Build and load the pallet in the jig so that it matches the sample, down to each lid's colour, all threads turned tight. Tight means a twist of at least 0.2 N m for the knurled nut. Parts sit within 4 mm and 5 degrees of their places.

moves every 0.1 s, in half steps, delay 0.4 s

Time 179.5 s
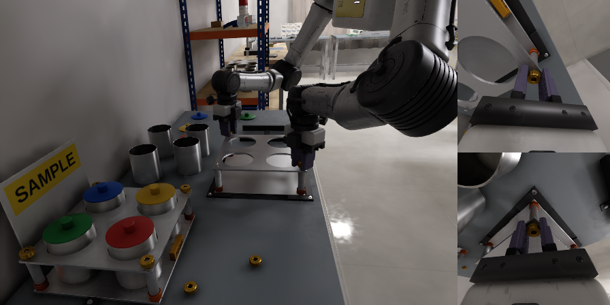C524 R497594493500600500579500561023e559557545 L546593426500600500542500409023e559523350

R500500498500618502500 L500502500500618500500
R500500498498618502500 L500502500500618500500
R500500498498616500500 L500502500500616500500e455466513
R500502498500580500500 L500502500500580500500
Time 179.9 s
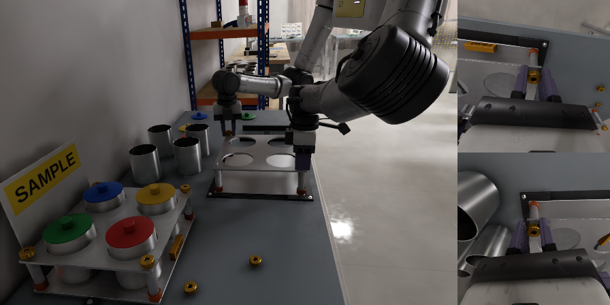C524 R497594493500600500600500491023e565560536 L546593426500600500469500405023e553519350

R500502498500536500500 L500500500500534500500
hold
L500500500500500500500
hold
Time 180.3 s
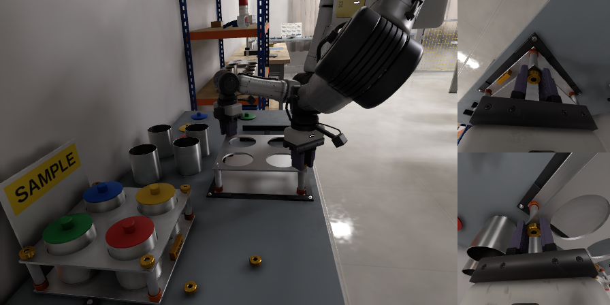C524 R497594493500600500552500415023e573561518 L546593426500600500405500468023e543512353

hold
hold
R500500498500498500510 L500500500500500500510
R500500498500498500509 L500500500500500500509
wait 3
R500500500
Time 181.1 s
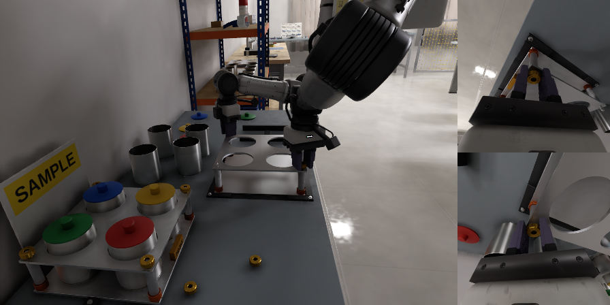C524 R497594493500600500545500411023e574561517 L546593426500600500403500475023e543511353

R500500500500496500500 L500500500500496500500
R500500500500460500500 L500500500500462500500
R500500500500416500500 L500502500500418500500
R500500502500390500500 L502502500500390500500
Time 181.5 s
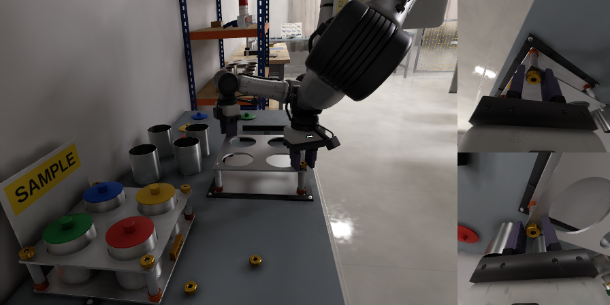C524 R497594493500600500546500411032e573561517 L546593426500600500403500475032e543511353

R500500502500382500500e467498576 L502500500500382500500
R498500500500380500500 L500500500500380500500
R498500500500382500500 L498500500500382500500
R500500498498382498500e460484566 L500500500500382500500
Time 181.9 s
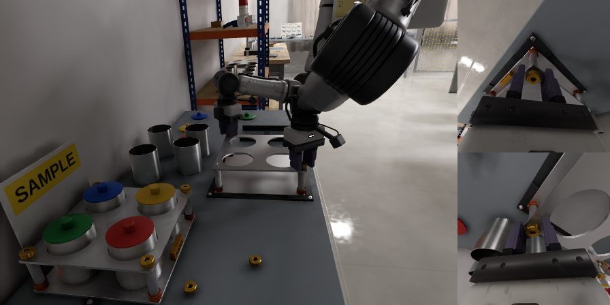C524 R497594493500600500576500435032e571562525 L546594426500600500419500441032e548515351

R502500498498382498500 L502500500500380500500
R500500502500382498500 L500502500500382500500
R498500500500382500500 L500500500500382500500
R498500500500382500500 L500500500500382500500
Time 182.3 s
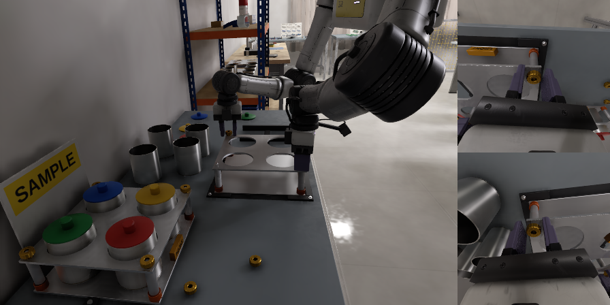C524 R497594493500600501600500504032e565560536 L546593426500600500481500402032e554519350

R500500500500382498500e457466549 L500500500500382500500
R500500502500382498500 L500502500500382500500
R498500502500382498500 L500500500498380500500
R500500500498382500500 L500500500498382500500
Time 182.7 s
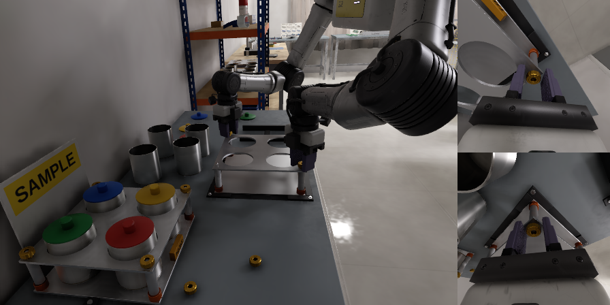C524 R497594493500600501563500578032e556556548 L546593426500600500561500421032e562525349

R500498498498382500500 L500500502500382500500
R500498500500382500500 L500500500500382500500
R500500500502382500500 L500500500500382500500
R500500500500382498500 L500500500500382500500e537526512
